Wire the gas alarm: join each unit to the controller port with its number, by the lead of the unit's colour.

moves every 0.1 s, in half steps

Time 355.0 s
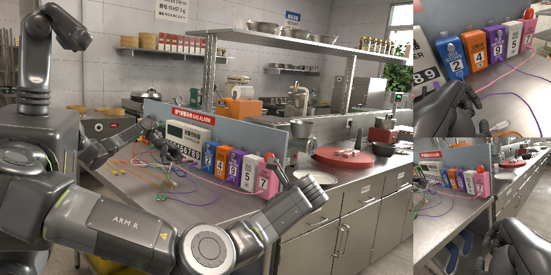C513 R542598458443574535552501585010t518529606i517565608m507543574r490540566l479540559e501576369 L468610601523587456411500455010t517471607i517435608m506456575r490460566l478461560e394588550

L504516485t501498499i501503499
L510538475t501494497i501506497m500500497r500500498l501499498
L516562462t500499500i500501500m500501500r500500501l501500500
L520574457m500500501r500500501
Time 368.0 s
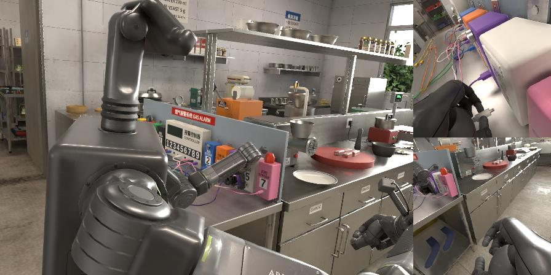C513 R595598431443574534552501585010t518529606i517565608m507543574r490540566l479540559e554576341 L539621571519597515563500422001t519465606i518444609m506455563r490457556l478458551e482602505

L506498502501500498500
Li502510494
hold
hold
hold
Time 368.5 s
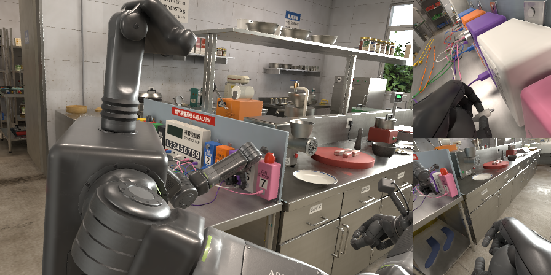C513 R595598431443574534552501585010t518529606i517565608m507543574r490540566l479540559e554576341 L540622571519597515563500422001t519465606i518444609m506455563r490457556l478458551e482601505

hold
L510498507501502498500
L521498516
L524496518
L520496513
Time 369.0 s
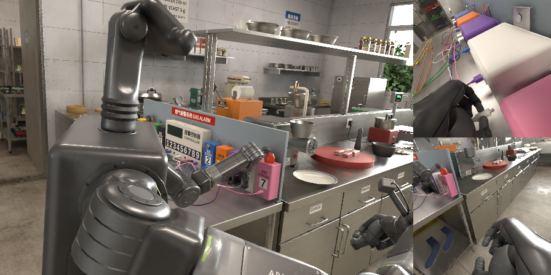C513 R595598431443574534552501585010t518529606i517565608m507543574r490540566l479540559e554576341 L543622574520597515562500422001t519465606i518444609m506455563r490457556l478458551e485599505

L514496508
L509496505
L505496504
L505496504
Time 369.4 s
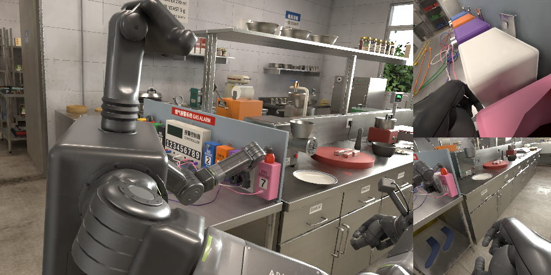C513 R595598431443574534552501585010t518529606i517565608m507543574r490540566l479540559e554576341 L545622576520597516562500422001t518465606i518444609m506455563r490457556l478458551e487597505

L504496501t501490495i503511493
Lt501488493i503513491
Lt502486492i501515489
Lt502484491i498518487
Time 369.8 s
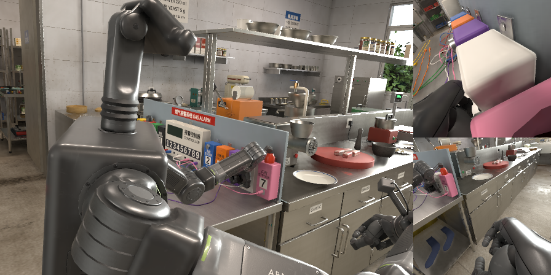C513 R595598431443574534552501585010t518529606i517565608m507543574r490540566l479540559e554576341 L546622576520597516562500422001t516465606i519443609m506455563r490457556l478458551e488597505

Lt504488494i502514491m500500499r500500499
Lt503491496i502511494
Lt503489495i502513493
L498496499500498500500t503488493i503514491
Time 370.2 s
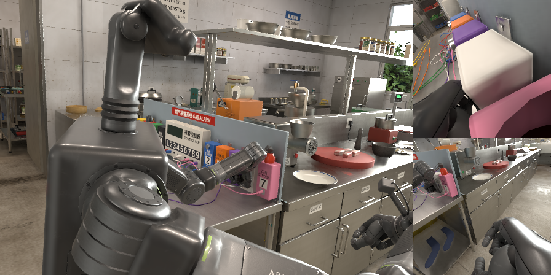C513 R595598431443574534552501585010t518529606i517565608m507543574r490540566l479540559e554576341 L546622576520597516562500422001t517465606i519443609m506455562r490457555l478458551e488597505

L501496498t503488494m500500501
L506496499501494498500t503486492i501516489
L509496502501492498500i502515490
L509496505500492500500t504484491i503517488
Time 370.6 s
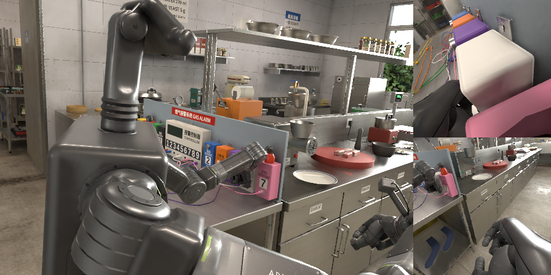C513 R595598431443574534552501585010t518529606i517565608m507543574r490540566l479540559e554576341 L546622576520597516565500424000t516465606i519443609m506455563r490457555l478458551e490596505

Lt505482489i504519486
L506496502t505479487i504521484
L508498503501504498500t506477485i505523482
L506498505501506498500t506475483i506525480
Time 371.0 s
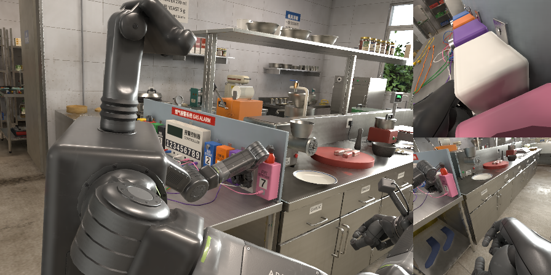C513 R595598431443574534552501585010t518529606i517565608m507543574r490540566l479540559e554576341 L547622577519597516566500425000t516464606i519443609m506455563r490457555l478458551e491594505

Li506525479
Lt507475483
hold
hold
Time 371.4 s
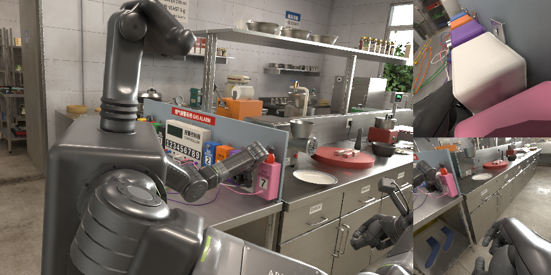C513 R595598431443574534552501585010t518529606i517565608m507543574r490540566l479540559e554576341 L547622577520597516564500423000t516464606i519443609m506455563r490457555l478458551e491595505

hold
hold
L501496498t504486492i503514491
L500496497t500500499i500501500
Lt500501500i500499500
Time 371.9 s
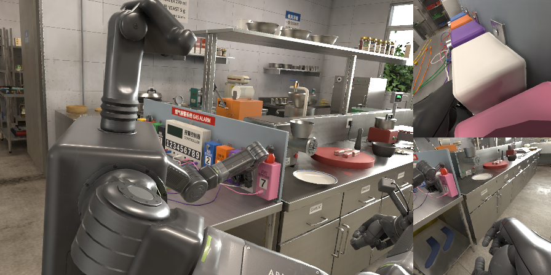C513 R595598431443574534552501585010t518529606i517565608m507543574r490540566l479540559e554576341 L547622577520597517564500423001t516465606i518443609m506455563r490457555l478458551e490595505

L500498497t500502500i500499500
L498500496508500493500t500502500i500498499
L495502494514502485500t500503500i500498499
L490504493519502479500t501506501i500493499m500501504r500502504l500501503
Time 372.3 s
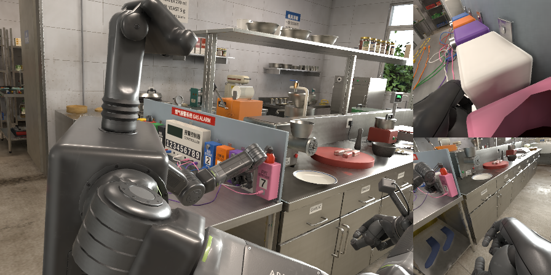C513 R595598431443574534552501585010t518529606i517565608m507543574r490540566l479540559e554576341 L547622577524595520564500423005t516467606i518440609m506455563r490457555l478458551e488598505

L490502493517502478500t501503500i499493499m500501506
L492502494517502478500i499496499m500500506r500502506l501502506
L495500494515502481500t501500500i499500500m500500506l501501503
L495500496511502489500i500501500m500501505l500500503
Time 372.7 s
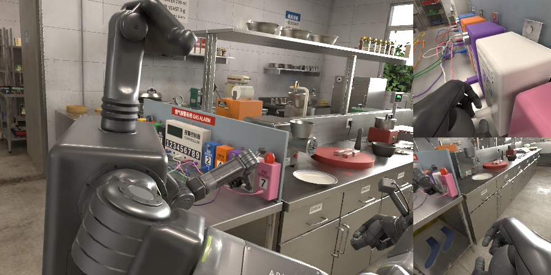C513 R595598431443574534552501585010t518529606i517565608m507543574r490540566l479540559e554576341 L547623576538587530563500422011t517471606i517434608m506456571r490459562l478460556e480605502

Li500501500r500500503l500500502
Li500501500m500500502r500500504
Lm500500502r500500504l501500501
Lm500499503r500500505l501500501
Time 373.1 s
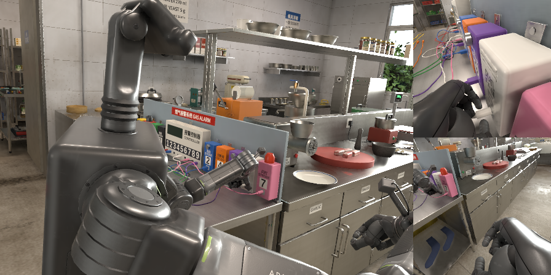C513 R595598431443574534552501585010t518529606i517565608m507543574r490540566l479540559e554576341 L546623576539586532562501422010t517471607i517435608m506457573r490460565l478460558e479606502

R498500486500504500500
R496502466498512499500 Ll500501501
R493506434497526498500 Lm499499502
R488510407494536498500
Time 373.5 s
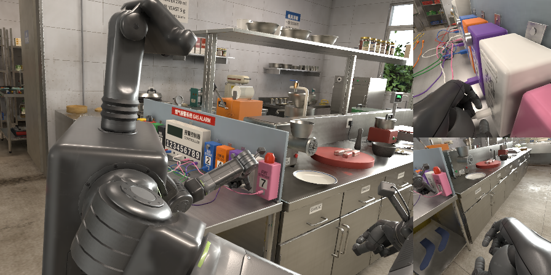C513 R594599424448576539561501579010t518529606i517565608m507543574r490540566l479540559e553578333 L546623577539586532562501422010t517471607i517435608m506456574r490460569l479461559e479606502

R485512388492544497500 Lm499500502
R485514382492546497500 Lm500500502r500500499
R484514379492546497500 L497490498
R483514384492546497500e438488377 L492472494r500500498
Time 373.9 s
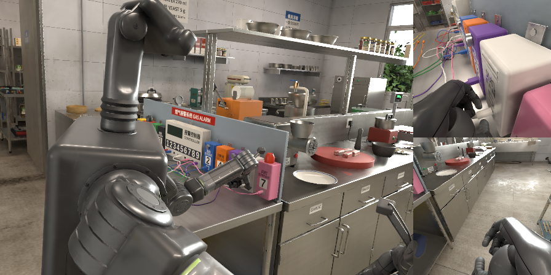C513 R592602402463579549582503557010t518529606i517565608m507543574r490540566l479540559e544582307 L546622576539587532562501422010t517471607i517435608m506456576r490460568l478461559e479606502

R483514384492546497500e435478384 L479448481r500500498e484498511
R483514384492546497500 L460430464m500500499
R483514384494546498500 L458430440498510499500
R485512385492546497500 L476440416497528498500
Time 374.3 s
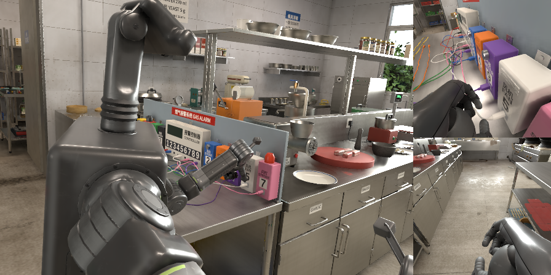C513 R591605383479582553594503533010t518529606i517565608m507543574r490540566l479540559e531577286 L541612570540586531561500421010t517471607i517435608m506457575r490460567l478461559e474607503

R485514385492546497500 L504458397495546496500
R486514383492546497500 L527476387495558496500e464524485
R487516386492546497500 L539488386495562496500e471520485
R485514388492546497500 L547490387496566495500e477518485
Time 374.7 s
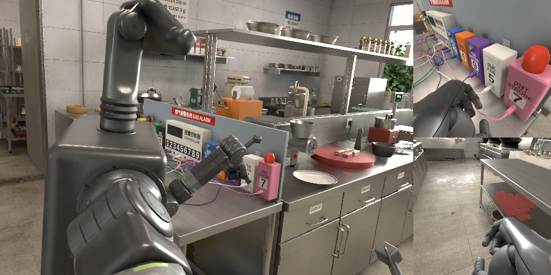C513 R589608358499585553600501499010t518529606i517565608m507543574r490540566l479540559e516569272 L545606547550586511527497404010t517471607i517435608m506457575r490460567l478461559e468611501

R486512403494540498500 L548492388495566494500e487516485
R489508426496532499500 L548490388495566494500e493512487
R495506454496520499500 L548492388494566495500e499510489
R499502479 L550490389494564495500e505506491
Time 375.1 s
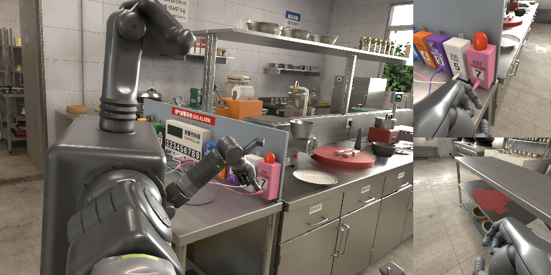C513 R587610345510586549598500481010t518529606i517565608m507543574r490540566l479540559e507560266 L555604525552584486484493402010t517471607i517435608m506457575r490460567l478461559e466614498

L549492391494564495500
L551490391495564494500
L550490389495564494500
L551490391495564494500
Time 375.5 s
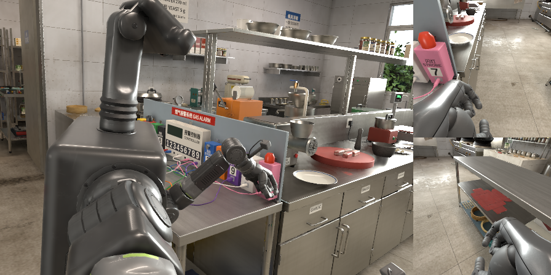C513 R587610345510587549598500480010t518529606i517565608m507543574r490540566l479540559e507560266 L563603505546582466450492414010t517471607i517435608m506457575r490460567l478461559e469614496

L553490389495564494500
L553492389494564495500
L553490389494564495500
L553490389495564494500
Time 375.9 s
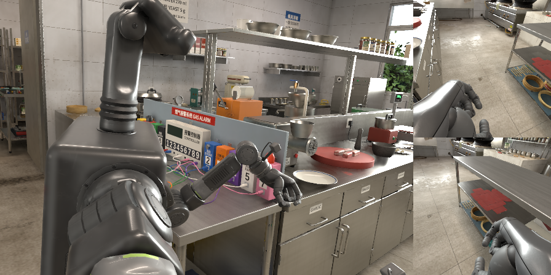C513 R587610345510587549598500480010t518529606i517565608m507543574r490540566l479540559e507560266 L573601480527579445416492447010t517471607i517435608m506457575r490460567l478461559e478613494

L553490389495562494500
L552492386496564495500
L553490385496564495500
L553490385495564494500
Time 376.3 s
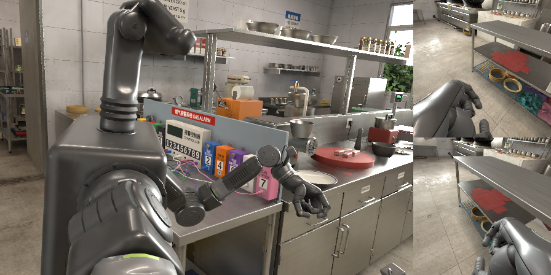C513 R587610345510587549598500481010t518529606i517565608m507543574r490540566l479540559e507560266 L582599458504577436401494486010t517471607i517435608m506457575r490460567l478461559e491608490

L555490386494562495500
R497498500 L553490385494564495500
L552490383496562495500e591438447
L552490383496562495500e590424445
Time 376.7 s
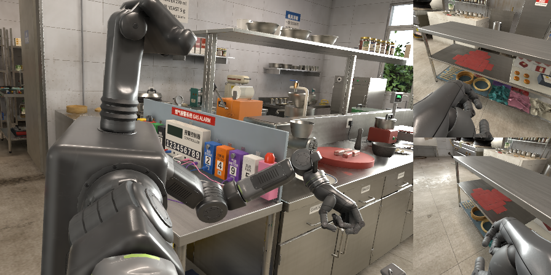C513 R587610345510587549598500481010t518529606i517565608m507543574r490540566l479540559e507560266 L592598436479575437404497528010t517471607i517435608m506457575r490460567l478461559e508599481

L547490400496554495500e581422444
L535492421496542495500
L521494450498528496500
L508496476
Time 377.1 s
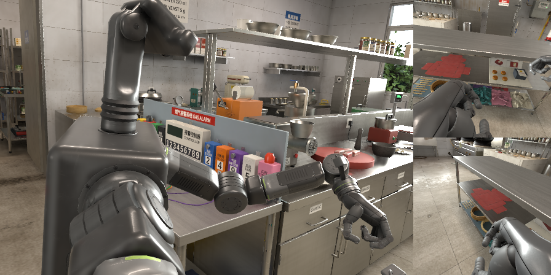C513 R587610345510587549598500481010t518529606i517565608m507543574r490540566l479540559e507560266 L598597422465574443415500552010t517471607i517435608m506457575r490460567l478461559e521586471

hold
hold
hold
hold
hold
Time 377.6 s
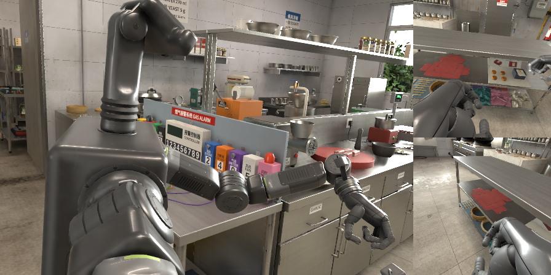C513 R587610345510587549598500481010t518529606i517565608m507543574r490540566l479540559e507560266 L598597422465575443415500552010t517471607i517435608m506457575r490460567l478461559e521585470

L498498503
R498498503500502500500 L496498505
hold
hold
hold
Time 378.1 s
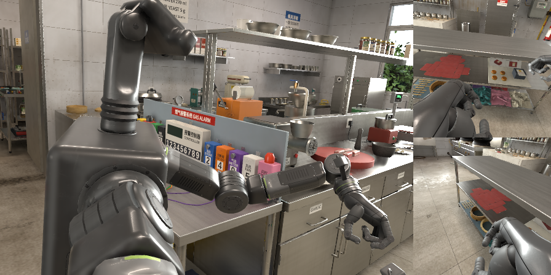C513 R587610345510587549598500480010t518529606i517565608m507543574r490540566l479540559e507560266 L598597422465575443415500552010t517471607i517435608m506457575r490460567l478461559e521585470

B500501500
B497506503
B492516509
B486528516
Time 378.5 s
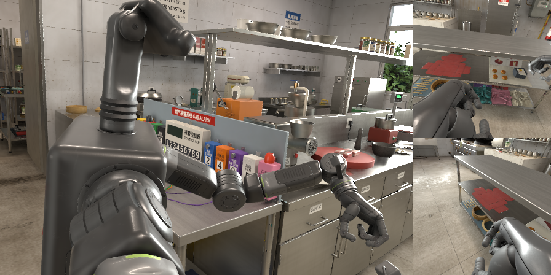C513 R587611348509586549598501481010t518529606i517565608m507543574r490540566l479540559e507560269 L596597425466575443414500552010t517471607i517435608m506457575r490460567l478461559e519586473

B481539522
B476549526
B473556530
B471559532
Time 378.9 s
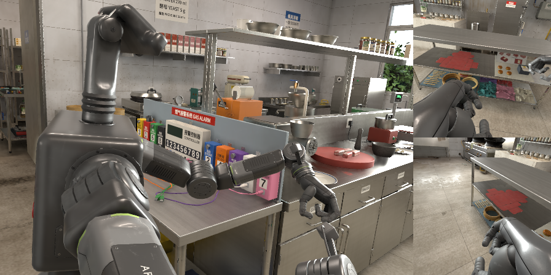C513 R575610374506587550599500488010t518529606i517565608m507543574r490540566l479540559e502561289 L579597452470575440411501545010t517471607i517435608m506457575r490460567l478461559e499586494

B470560533
B471558532
B473555530
L497498500 B476548526
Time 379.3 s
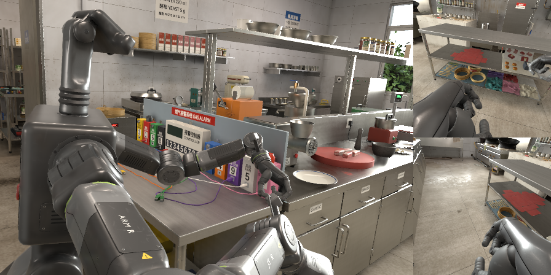C513 R557610409501587550600500498010t518529606i517565608m507543574r490540566l479540559e494560314 L553597487477575438407501536010t517471607i517435608m506457575r490460567l478461559e472586517

B481539522
B486530517
B492518510
B496508504
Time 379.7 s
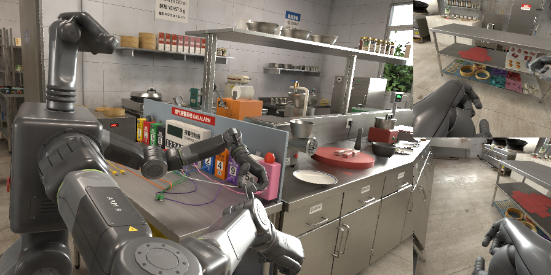C513 R548610423499587550600500502010t518529606i517565608m507543574r490540566l479540559e488560327 L541596501479574437405501532010t517471607i517435608m506457575r490460567l478461559e456586529

B498508504
B496519509
B492533517
B489545523
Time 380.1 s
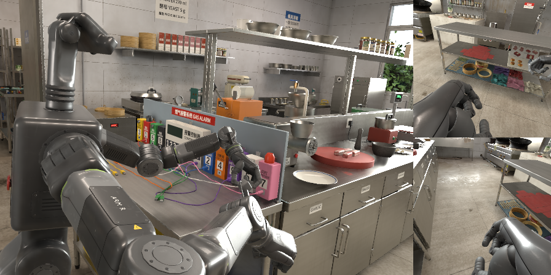C513 R544611433497586550600500505010t518529606i517565608m507543574r490540566l479540559e487561335 L534597511481575437404500529010t517471607i517435608m506457575r490460567l478461559e449586536

B487555528
B485561530
B484565532
B484565533
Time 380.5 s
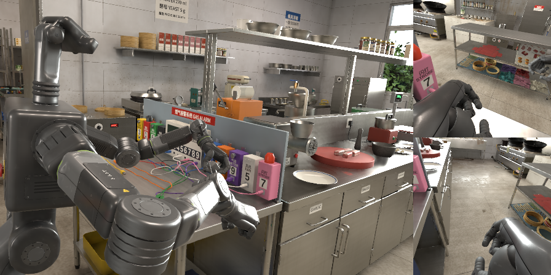C513 R526610466493587550599500514010t518529606i517565608m507543574r490540566l479540559e479561361 L509597542487575435402500520010t517471607i517435608m506457575r490460567l478461559e424586558

B485562531
B485557529
B487551526
B490541521
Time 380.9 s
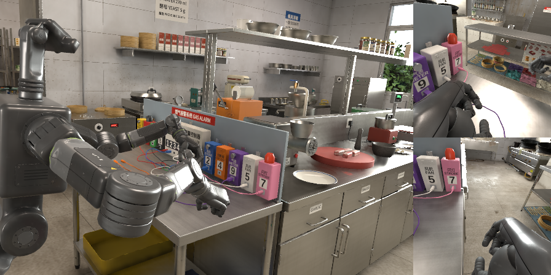C513 R507610493489587549598500522010t518529606i517565608m507543574r490540566l479540559e469560385 L485597568492575434401501512010t517471607i517435608m506457575r490460567l478461559e398586577

B493530515
B496517509
B499508504
B500510505
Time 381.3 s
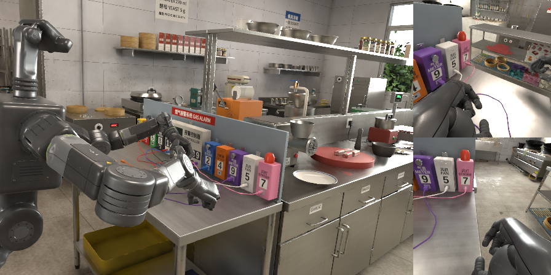C513 R502610501488587548597500524010t518529606i517565608m507543574r490540566l479540559e465560394 L477597575494574434400501510010t517471607i517435608m506457575r490460567l478461559e388586584

B500521510
B500536517
B500549522
B500558526
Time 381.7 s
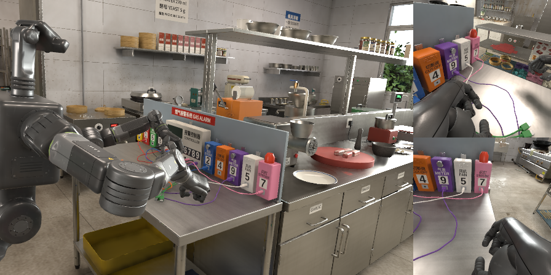C513 R491610520485587548596500529010t518529606i517565608m507543574r490540566l479540559e461561409 L463597593497575433400500505010t517471607i517435608m506457575r490460567l478461559e376586595

B499564530
B499566531
L502496494500500500500 B498566531
B499564530
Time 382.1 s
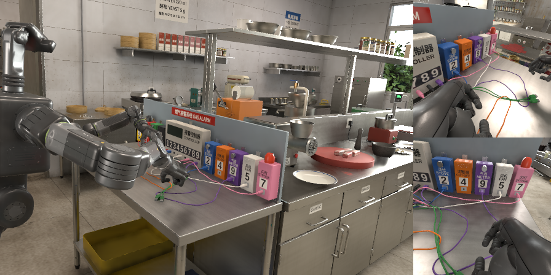C513 R470610551481587546593500538010t518529606i517565608m507543574r490540566l479540559e449560437 L435597621503574433400500496010t517471607i517435608m506457575r490460567l478461559e349586616

B499560529
B500553525
B500544521
B500531515
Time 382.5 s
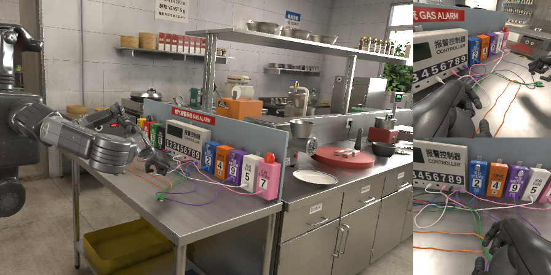C513 R453610573478587545590500543010t518529606i517565608m507543574r490540566l479540559e438560461 L414597641508574433401501490010t517471607i517435608m506457575r490460567l478461559e325585632

B500518509
L503498492 B500508503
B502509504
B505520509
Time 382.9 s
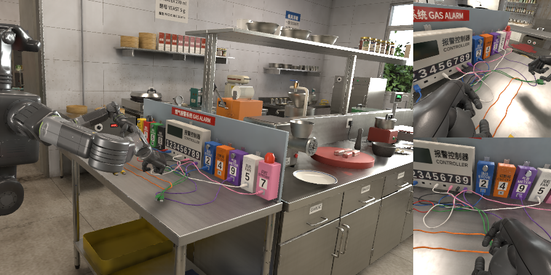C513 R448610578477586545589500545010t518529606i517565608m507543574r490540566l479540559e435560467 L408597645508575434401500488010t517471607i517435608m506457575r490460567l478461559e318586635

B508534516
B510546521
B511556525
B513562528
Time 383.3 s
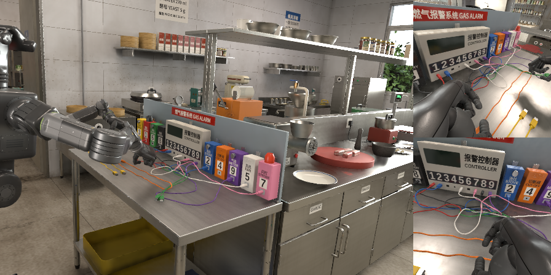C513 R431610604475587543586500551010t518529606i517565608m507543574r490540566l479540559e427561488 L386597668513574434402500481010t517471607i517435608m506457575r490460567l478461559e301586649

B513565530
B514566530
B513563529
B513560527
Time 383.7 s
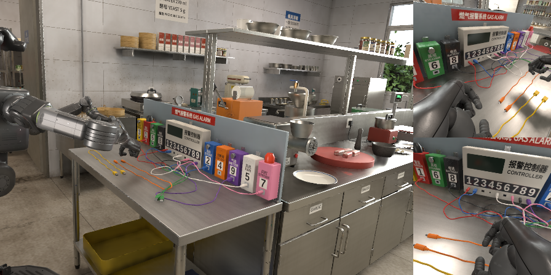C513 R410610630471587541582500557010t518529606i517565608m507543574r490540566l479540559e412560517 L361597691518574436403500474010t517471607i517435608m506457575r490460567l478461559e274586668

B511553525
B509543520
B507532515
B504519508
